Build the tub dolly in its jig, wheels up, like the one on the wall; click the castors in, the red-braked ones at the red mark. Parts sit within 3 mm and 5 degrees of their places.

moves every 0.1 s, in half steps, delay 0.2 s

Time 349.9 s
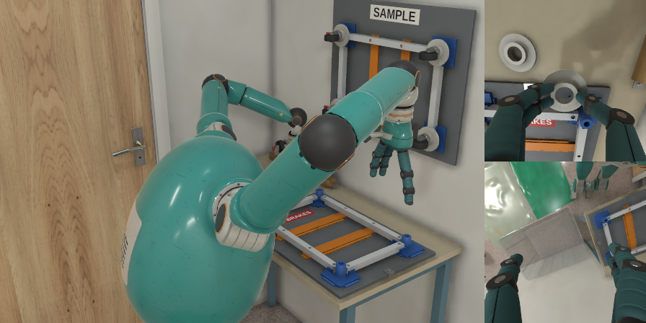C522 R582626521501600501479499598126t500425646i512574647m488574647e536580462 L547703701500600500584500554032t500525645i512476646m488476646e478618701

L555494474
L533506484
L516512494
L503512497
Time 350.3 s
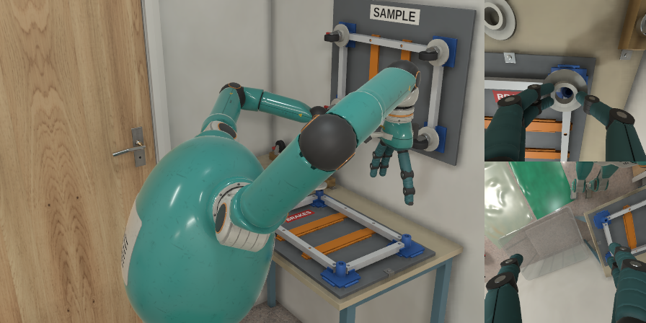C522 R582626520501600501479499598126t500425646i512574647m488574647e536580462 L563700693500600500584500554032t500525645i512476646m488476646e491626702

hold
hold
hold
hold
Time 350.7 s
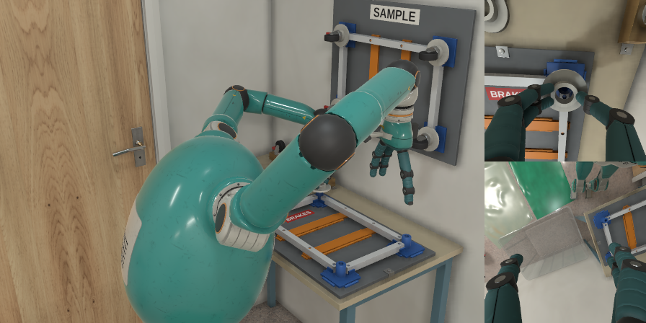C522 R582626521501600501479499598126t500425646i512574647m488574647e536580462 L565702692500600500584500554032t500525645i512476646m488476646e493627702

L499508502502500501500
L498518504503500503500
L498522504
L499522502
L500520500
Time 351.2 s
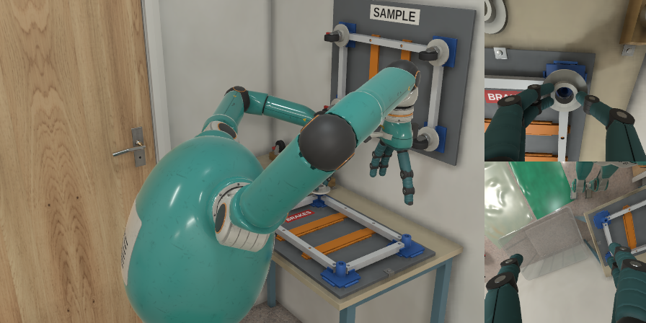C522 R582626521501600501479499598126t500425646i512574647m488574647e536580462 L565705693499600501584501554032t500525645i512476646m488476646e494628702

L500516500
L500508500
hold
L500502500
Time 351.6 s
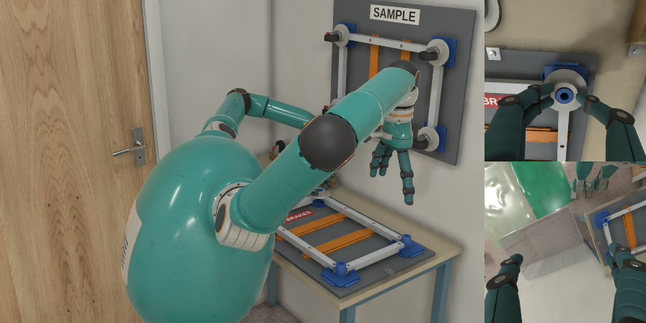C522 R582626521501600501479499598126t500425646i512574647m488574647e536580462 L565708693499600501584501554032t500525645i512476646m488476646e495630702

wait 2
Lt500491497i500507498m500507498
L500500500t500499500i500501500m500501500
Lt500502500i500499500m500499500
Lt500502500i500497500m500497500
Lt500503500i500496500m500496500
L500498500t500508500i500491500m500491500
L499484502t500518500i500485500m500482500
L493472506
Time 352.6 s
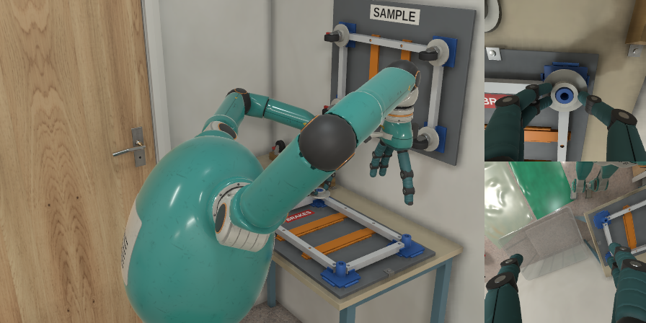C522 R582626521501600501479499598126t500425646i512574647m488574647e536580462 L565708693499600501584501554039t500528645i512472646m488472646e495630702

L473476516t500510500i500491500m500491500
L452490529t500503500
L431500541
L416506550
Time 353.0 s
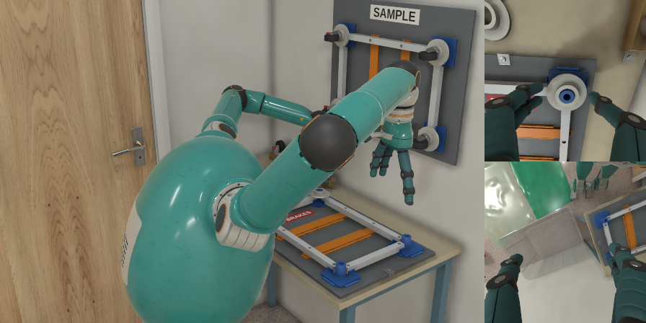C522 R582626520501600501479499598126t500425646i512574647m488574647e536580462 L561704695499600501584500554070t500544645i512458646m488457646e492627702

L409506551
L408506553498500499500
L410508554
L410508554
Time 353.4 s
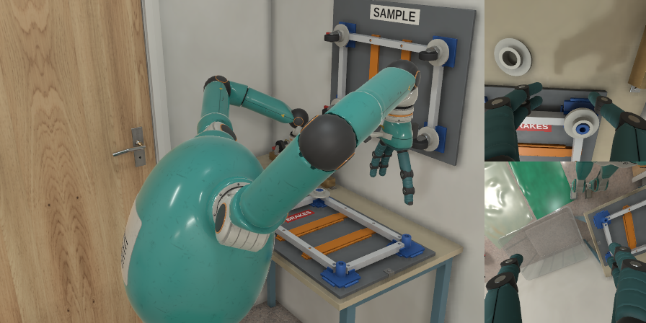C522 R582626521501600501479499598126t500425646i512574647m488574647e536580462 L543705706499600501584500554070t500545645i512458646m488457646e477618701

L410506554
L410506554501498498500
L410508554e462474481
L410508554500500500500
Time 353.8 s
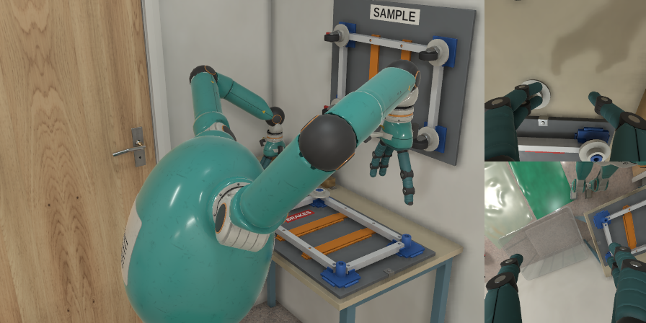C522 R582626521501600501479499598126t500425646i512574647m488574647e536580462 L523706717499600500584500554070t500545645i512458646m488457646e466608696

L413506553
L410508554
L410508554
L413506553
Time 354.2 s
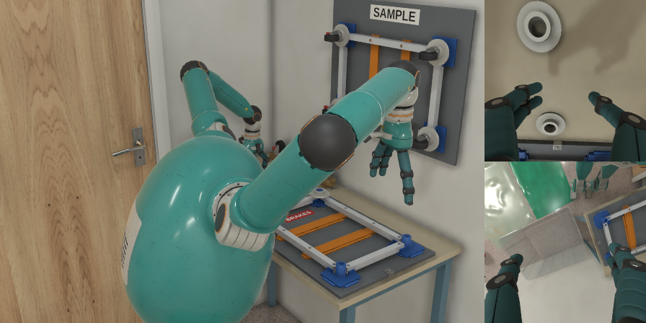C522 R582626521501600501479499598126t500425646i512574647m488574647e536580462 L504708729500600500584500554070t500545645i512458646m488457646e460603693

L425508545
L441510535
L464518521
L484522511
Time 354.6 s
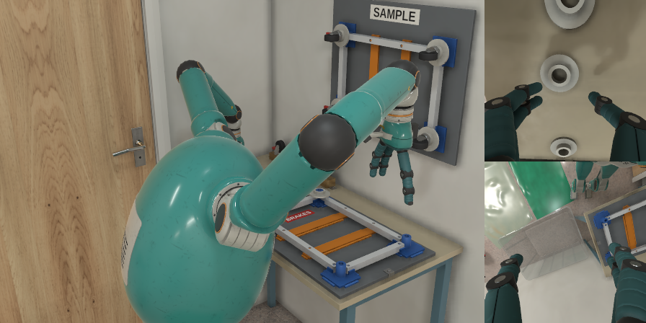C522 R582626521501600501479499598126t500425646i512574647m488574647e536580462 L486710739500600500584500554070t500545645i512458646m488457646e457602691

L497516503
hold
hold
hold
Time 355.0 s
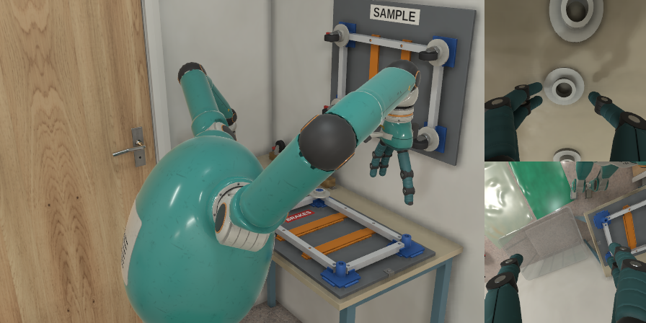C522 R582626521501600501479499598126t500425646i512574647m488574647e536580462 L483713741500600500584500554070t500545645i512458646m488457646e458604693

hold
L501510498t500491500i500509500m500509500
L499520497t500487500i500512500m500512500
L499524497499500502500t500488500i500512500m500512500
L500520500t500488500i500512500m500512500
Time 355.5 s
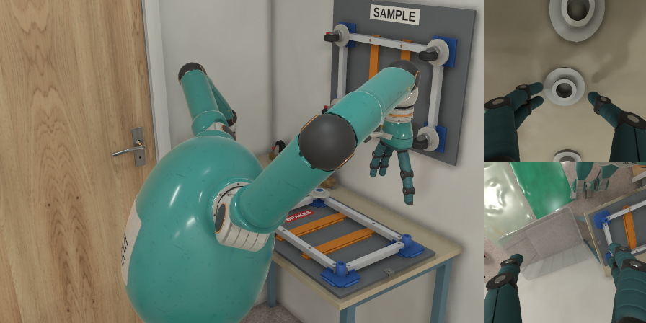C522 R582626520501600501479499598126t500425646i512574647m488574647e536580462 L483714741500600500584500554062t500541645i512461646m488461646e458605693

L500512500t500489500i500511500m500511500
Lt500496500i500503500m500503500
Lt500501500m500502500
Lt500496499i500504499m500503499
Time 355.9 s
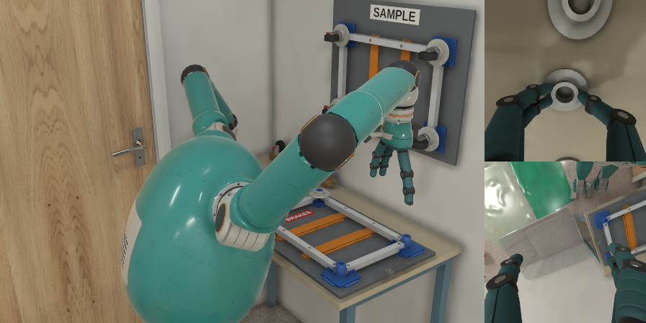C522 R582626521501600501479499598126t500425646i512574647m488574647e536580462 L482718741499600500584501554035t500527645i512474647m488474646e460607694

Lt500487497i500510498m500509498
L500498500t500480494i500515496m500514496
L500484500t500481493i500515495m500514496
L503466499t500481493i500516495m500515496
L511450485e474476480
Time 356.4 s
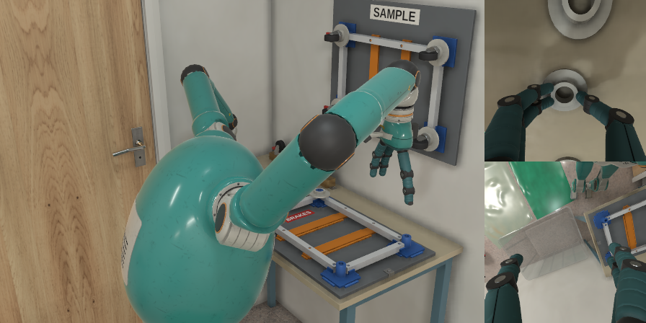C522 R582626521501600501479499598126t500425646i512574647m488574647e536580462 L482717741499600500584501554032t500525645i512475646m488476646e460607694

L525446468
L546460446
L561480427
L570492417
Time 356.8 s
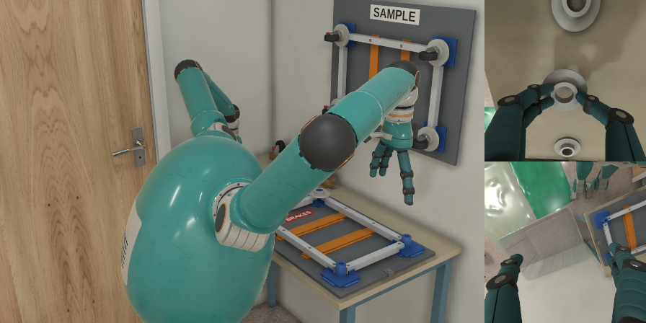C522 R582626521501600501479499598126t500425646i512574647m488574647e536580462 L486707736499600500584501554032t500524645i512475646m488476646e455602690

L569496415
L567496414
L566496411e509502504
L566496411
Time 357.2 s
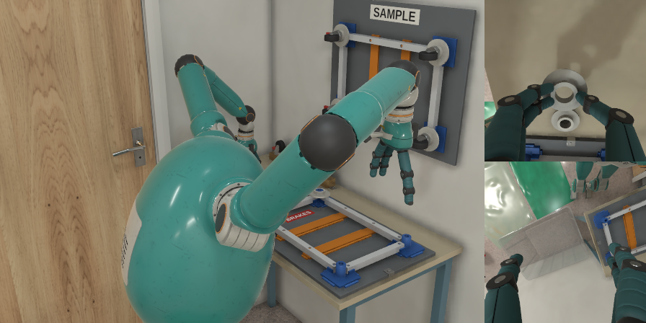C522 R582626521501600501479499598126t500425646i512574647m488574647e536580462 L501705718499600501584501554032t500524645i512475646m488476646e456597688

L563496412
L560496411
L559496408498500499500
L555496406
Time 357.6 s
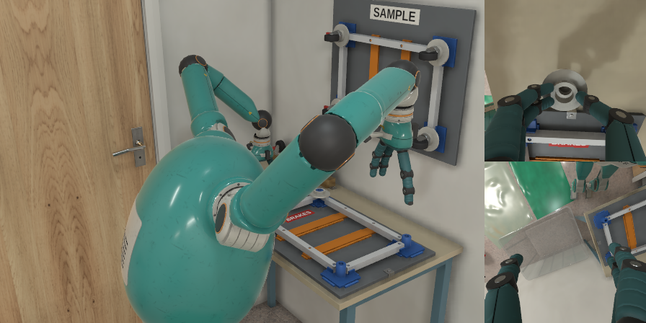C522 R582626521501600501479499598126t500425646i512574647m488574647e536580462 L515705699499600501584501554032t500524645i512475646m488476646e459598689

L552496407
L551496407
L547496405
L548494403
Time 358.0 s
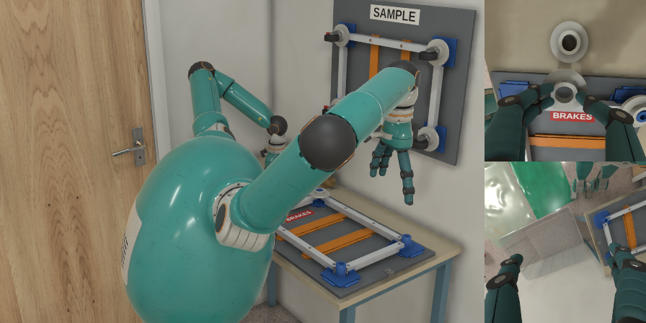C522 R582626521501600501479499598126t500425646i512574647m488574647e536580462 L527704679499600501584500554032t500524645i512475646m488476646e466604695

L548494403
L547496405e590586520
L547496405e602580506
L545496404
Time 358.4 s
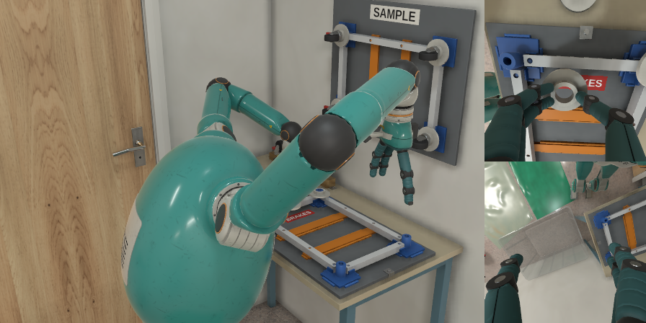C522 R582626521501600501479499598126t500425646i512574647m488574647e536580462 L538703658500600501584500554032t500524645i512475646m488476646e479620701

L543498403
L540496402
L539494399
L537496398
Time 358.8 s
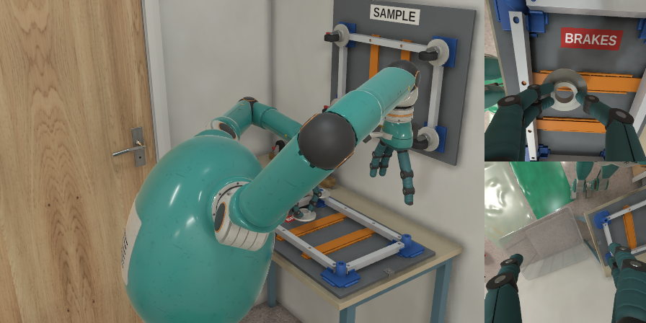C522 R582626521501600501479499598126t500425646i512574647m488574647e535580462 L547702637500600500584500554032t500524645i512475646m488476646e503637700

L534496399
L531496398e600524424
L529496397
L527496396
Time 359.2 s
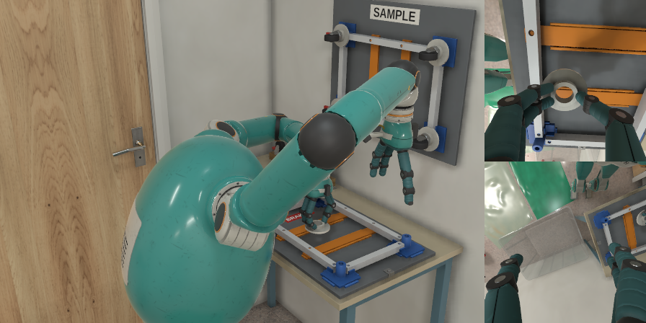C522 R582626521501600501479499598126t500425646i512574647m488574647e535580462 L555701616500600500584500554032t500524645i512475646m488476646e527648687

L525494395
L522496396
L522496398
L519498410
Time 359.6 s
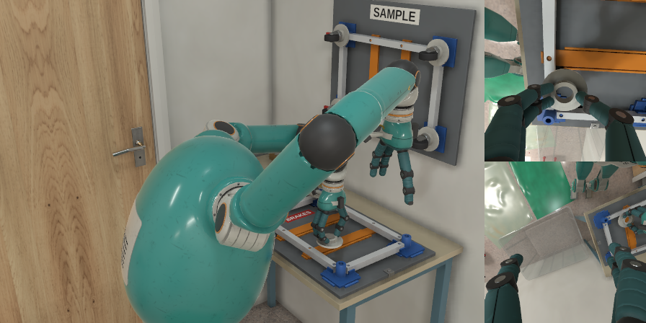C522 R582626521501600501479499598126t500425646i512574647m488574647e536580462 L561700593500600500584500555032t500524645i512475646m488476646e546652667

L515500428
L509510456
L505518480
L502514496
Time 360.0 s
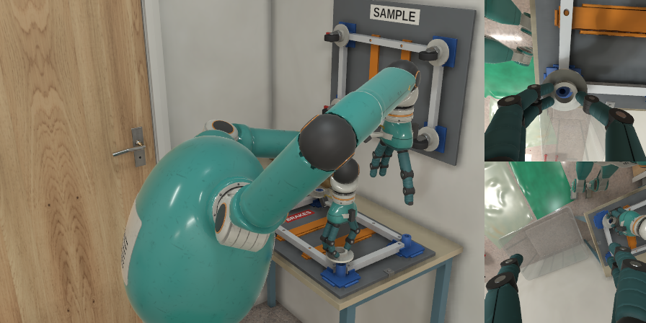C522 R582626520501600501479499598126t500425646i512574647m488574647e536580462 L565700575500600500584500554032t500524645i512475646m488476646e556652649

hold
L500500500
hold
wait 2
L500508500
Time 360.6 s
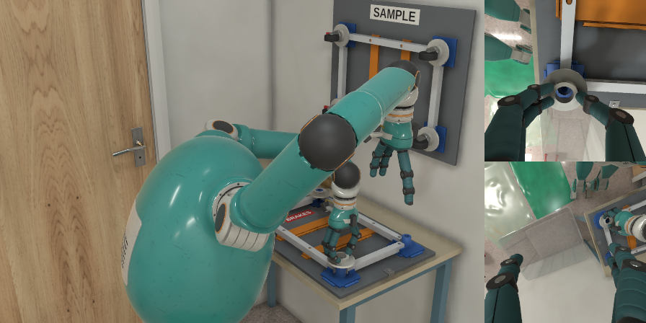C522 R582626520501600501479499598126t500425646i512574647m488574647e536580462 L566702573500600500584500554032t500524645i512475646m488476646e556654646

L501518498501500498500
L499522497
L498522499
L500520500
L500516500
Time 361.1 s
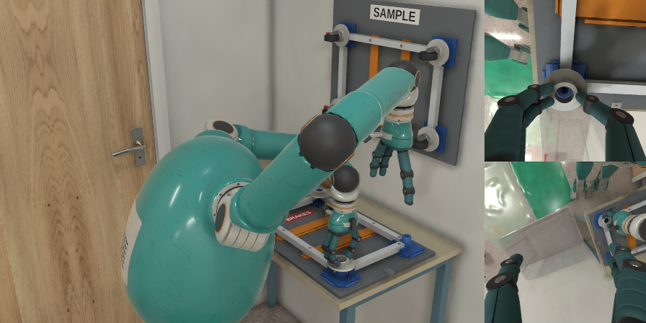C522 R582626521501600501479499598126t500425646i512574647m488574647e536580462 L565705573501600500584499554032t500524645i512475646m488476646e556655646

L500510500
hold
hold
L500500500t500491497i500508498m500508498
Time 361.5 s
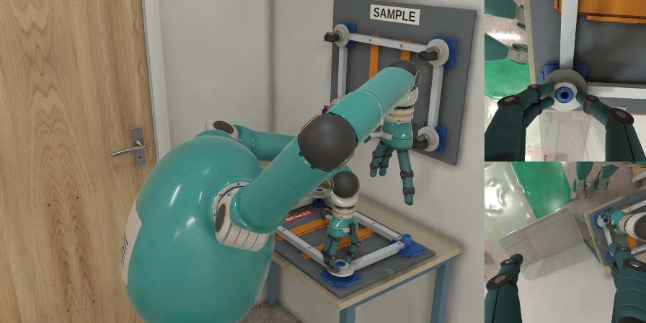C522 R582626521501600501479499598126t500425646i512574647m488574647e536580462 L565709573501600500584499554032t500524645i512475646m488476646e555657646

Lt500499500i500501500m500501500
Lt500501500i500498500m500499500
L502500501t500502500i500497500m500497500
Lt500503500i500496500m500496500
L499496502t500508500i500492500m500492500
L498482504t500516500i500484500m500484500
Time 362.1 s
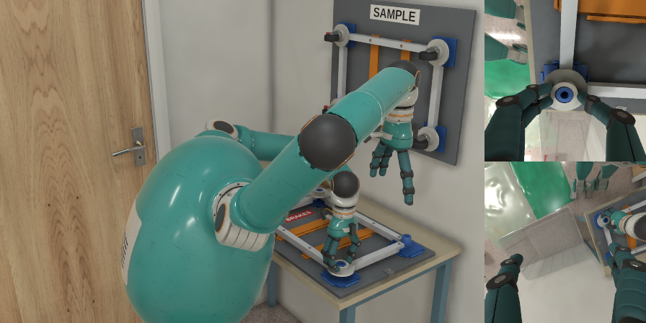C522 R582626521501600501479499598126t500425646i512574647m488574647e536580462 L566709573501600500584499554037t500527645i512472646m488473646e555657646

L498472510i500487500
L493476534t500510500
L487488562
L480498588
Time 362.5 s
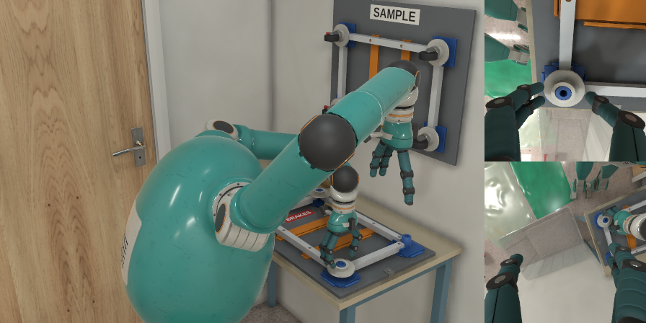C522 R582626520501600501479499598126t500425646i512574647m488574647e536580462 L565705575501600500584499554065t500541645i512459647m488459647e555655647

L477502601
L474504607
L471504608
L470504607e418478595
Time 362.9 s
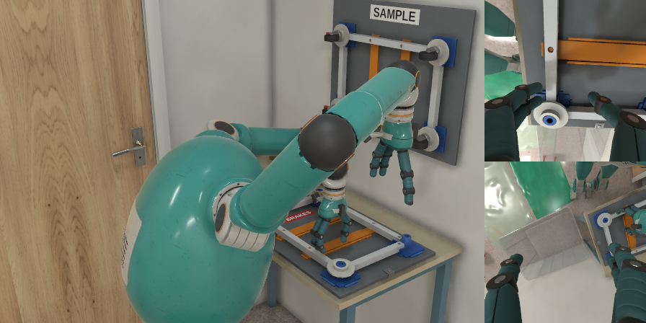C522 R582626521501600501479499598126t500425646i512574647m488574647e536580462 L561704594501600500584499554069t500544645i512457646m488457646e548654664

L469504604e412470590
L467506603e404464582
L463506602
L463502602500500500500
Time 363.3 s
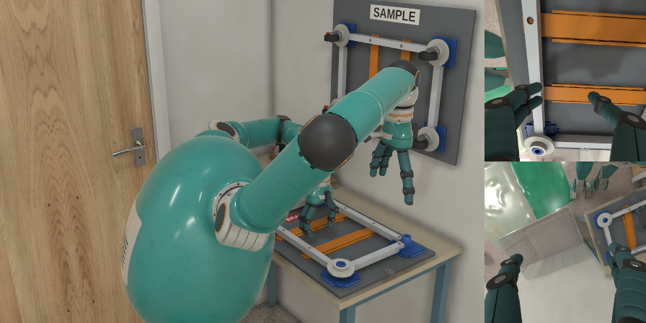C522 R582626521501600501479499598126t500425646i512574647m488574647e536580462 L554705618501600500584499554069t500544645i512457646m488457646e530650685

L461504601
L461504601
L461504601
L461504601
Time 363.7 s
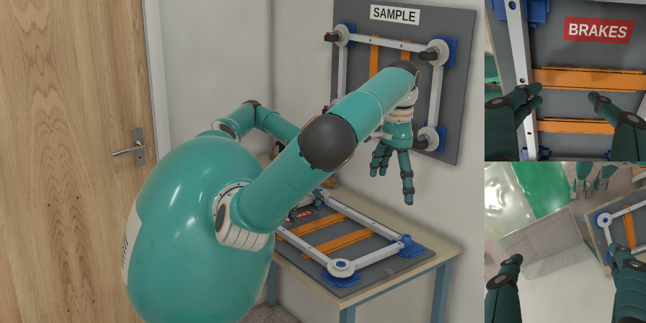C522 R582626521501600501479499598126t500425646i512574647m488574647e536580462 L545706640501600500584499554069t500544645i512457646m488457646e506640699

L460506600
L455504600
L453504600
L452504597
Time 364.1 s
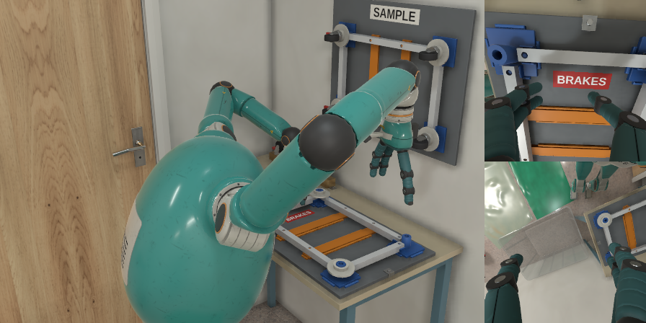C522 R582626521501600501479499598126t500425646i512574647m488574647e536580462 L536707661500600500584500554069t500544645i512457646m488457646e482624702

L449504595
L447504594e454448471
L448506593
L454510578
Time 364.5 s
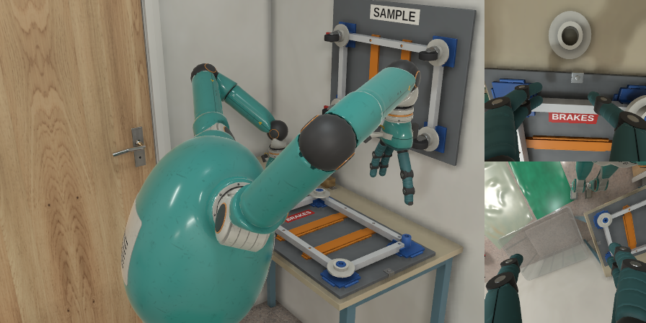C522 R582626520501600501479499598126t500425646i512574647m488574647e536580462 L525708683500600500584500554069t500544645i512457646m488457646e468607696

L463518562
L479524537
L491526516
L499518502
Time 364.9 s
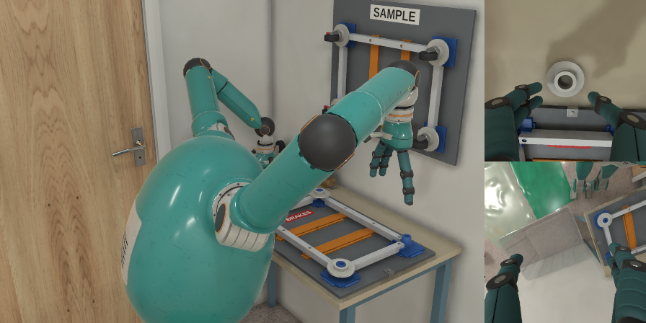C522 R582626521501600501479499598126t500425646i512574647m488574647e536580462 L516710698500600500584500554069t500544645i512457646m488457646e462601692

L500506500
hold
L500500500500498500500
hold
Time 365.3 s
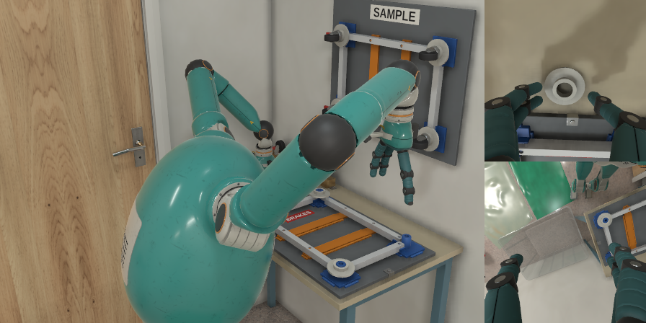C522 R582626521501600501479499598126t500425646i512574647m488574647e536580462 L516713699500600500584500554069t500544645i512457646m488457646e464602693

hold
hold
L501510498t500491500i500508500m500509500
L501520498501500503500t500488500i500512500m500512500
L500522500t500488500i500512500m500512500
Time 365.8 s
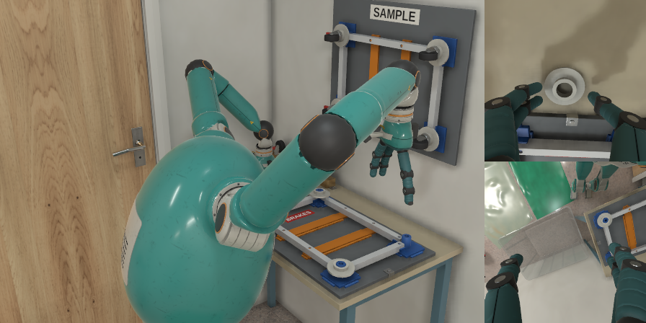C522 R582626521501600501479499598126t500425646i512574647m488574647e536580462 L516713699500600500584500555069t500544645i512457646m488457646e464602693

L500520500t500488500i500512500m500512500
Lt500492500m500508500
Lt500495499i500504499m500504499
Lt500488497i500509498m500509498
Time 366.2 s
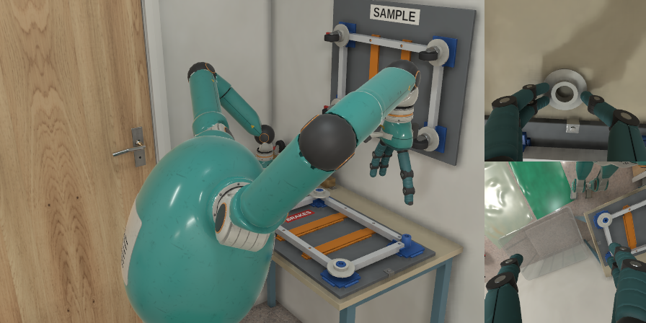C522 R582626521501600501479499598126t500425646i512574647m488574647e536580462 L516718699499600500584501555044t500531645i512470647m488470647e465605695

Lt500481494i500514496m500514496
Lt500481493i500515496m500515496
L501498498i500515496m500515496
L501484498t500482494i500515496
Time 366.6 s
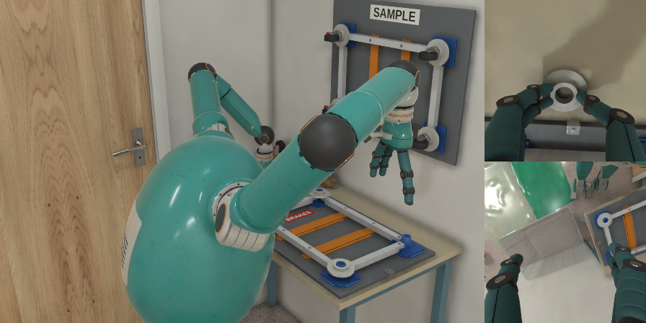C522 R582626521501600501479499598126t500425646i512574647m488574647e536580462 L516718699499600500584501555032t500524645i512475646m488475646e466605695

L503468499
L513450490m500515496
L528444477
L547458458
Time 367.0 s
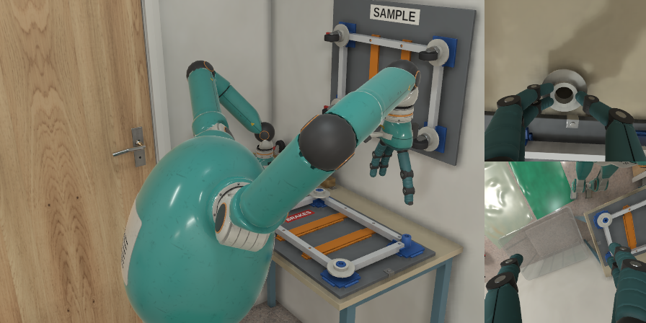C522 R582626521501600501479499598126t500425646i512574647m488574647e536580462 L516713698499600500584501555032t500524645i512475646m488475646e464603694

L566478442
L576490433
L579492430
L579494430
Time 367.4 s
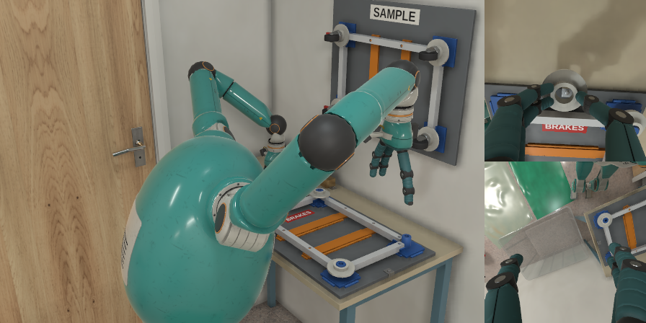C522 R582626520501600501479499598126t500425646i512574647m488574647e536580462 L528706688499600501584500555032t500524645i512475646m488475646e466604695

L579494432
L579494432498502499500e583574515
L579494430
L579494430
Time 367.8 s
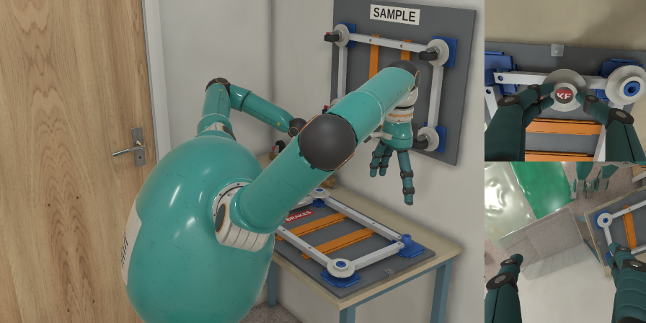C522 R582626521501600501479499598126t500425646i512574647m488574647e536580462 L545704673499600501584500555032t500524645i512475646m488475646e479620701

L579494430
L579496430
L579494430
L579494432
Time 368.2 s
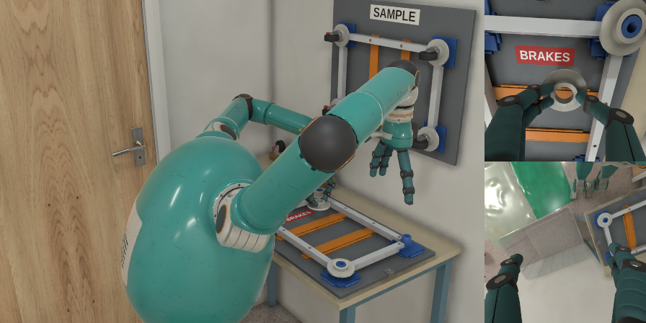C522 R582626521501600501479499598126t500425646i512574647m488574647e536581462 L562703658500600500584500554032t500524645i512475646m488475646e499635701

L577494431
L577496431
L578496430
L579494430
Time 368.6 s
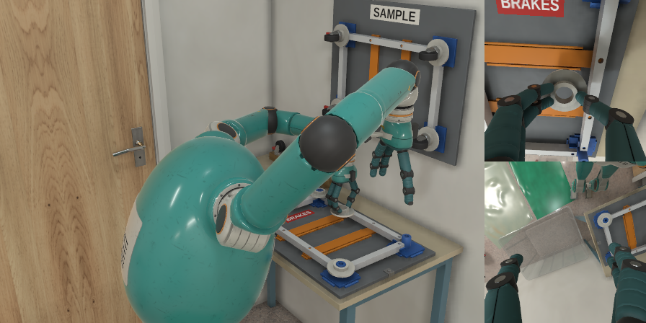C522 R582626521501600501479499598126t500425646i512574647m488574647e536581462 L580702643499600500584500554032t500524645i512475646m488475646e521644693

L579494430
L579494432
L579494432
L577494431
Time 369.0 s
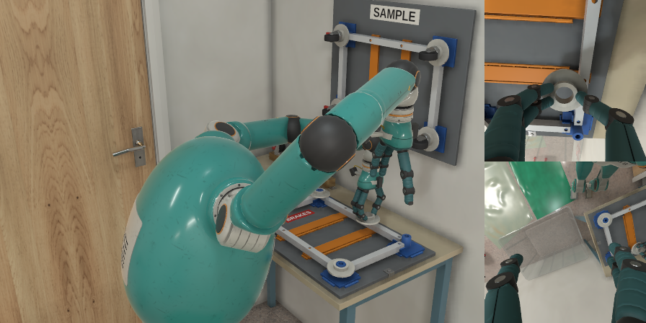C522 R582626521501600501479499598126t500425646i512574647m488574647e536581462 L597701628499600500584501554032t500524645i512475646m488475646e539647678

L574494432
L566496442
L553500456
L532510473
